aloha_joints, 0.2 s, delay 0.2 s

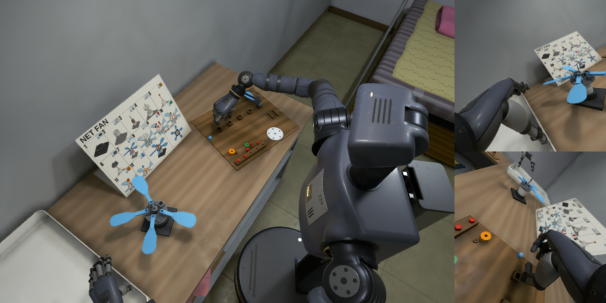R joints -22 65 19 91 108 -60 -70, 428 -479 105, 16 8 -98, 64 75 16, 13, tips 17 27 106, 18 67 107, 6 43 74, -10 40 66, -22 39 60. L joints 48 41 -46 64 120 -47 -56, 668 213 151, 16 -54 -82, -67 55 -50, 96, tips 15 12 123, 21 -106 124, 4 -106 125, -13 -107 122, -28 -104 102. Torso joints 723. Base. Camera 358 361 1088, 2 -57 -82, -99 -11 5
[0.834, 0.714, -0.800, 1.112, 2.101, -0.812, -0.977, 1.00, 0.015, 0.012, 0.123, 0.021, -0.106, 0.124, 0.004, -0.106, 0.125, -0.013, -0.107, 0.122, -0.028, -0.104, 0.102, -0.383, 1.136, 0.326, 1.590, 1.883, -1.048, -1.223, 0.13, 0.017, 0.027, 0.106, 0.018, 0.067, 0.107, 0.006, 0.043, 0.074, -0.010, 0.040, 0.066, -0.022, 0.039, 0.060, 0.723, 0.000, 0.000, 0.000]

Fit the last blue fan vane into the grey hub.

[0.835, 0.714, -0.801, 1.111, 2.100, -0.812, -0.977, 1.00, 0.015, 0.012, 0.123, 0.021, -0.106, 0.124, 0.004, -0.106, 0.125, -0.013, -0.107, 0.122, -0.028, -0.104, 0.102, -0.535, 1.103, 0.548, 1.409, 1.904, -1.234, -1.393, 0.13, 0.017, 0.027, 0.106, 0.018, 0.067, 0.108, 0.006, 0.043, 0.075, -0.010, 0.040, 0.066, -0.021, 0.039, 0.060, 0.723, 0.000, 0.000, 0.000]
